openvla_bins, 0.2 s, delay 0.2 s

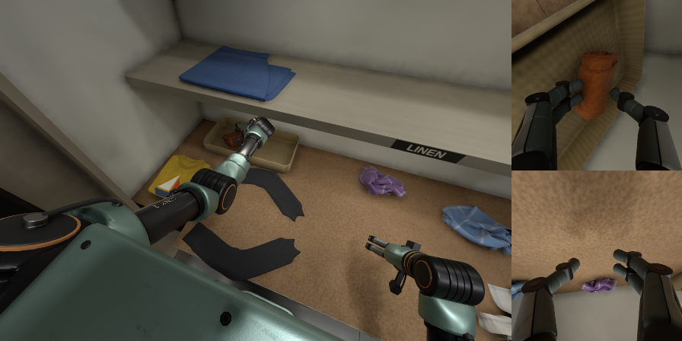R 384 235 574, 18 17 97, -89 -39 24, 49, tips 0 -34 146, 12 32 146, -12 32 146. L -73 -155 902, -41 -2 91, -41 -89 -20, 38, tips 0 28 145, 12 -27 147, -12 -27 147. Base. Head 22 52. Camera 1481, 0 -61 -79

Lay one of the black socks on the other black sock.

128 128 128 128 128 128 98 128 128 128 128 128 128 128 128 128 129 127 123 126 130 127 77 128 128 128 128 128 128 128 128 128 128 128 128 128 128
